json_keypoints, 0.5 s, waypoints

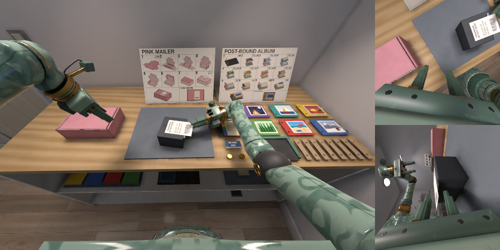R 524 -26 934, -32 94 -13, 26 -4 -96, 30. L 466 287 1049, 26 -20 -94, -68 -73 -3, 44. Base. Head 0 49. Camera 151 0 1353, 66 0 -75, 0 -100 0
{"right": {"points": [562.1, -138.2, 949.5, 516.9, -24.6, 958.5, 530.1, -26.6, 910.2]}, "left": {"points": [434.2, 311.1, 1162.5, 444.0, 263.6, 1048.2, 487.5, 310.5, 1050.3]}, "base": [0.0, 0.0, 0.000], "head": [-0.002, 0.849]}

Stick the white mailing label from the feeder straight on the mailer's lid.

{"right": {"points": [562.0, -137.9, 949.7, 520.8, -24.8, 944.3, 526.1, -25.6, 924.9]}, "left": {"points": [434.2, 310.8, 1162.6, 444.0, 263.3, 1048.2, 487.5, 310.2, 1050.4]}}
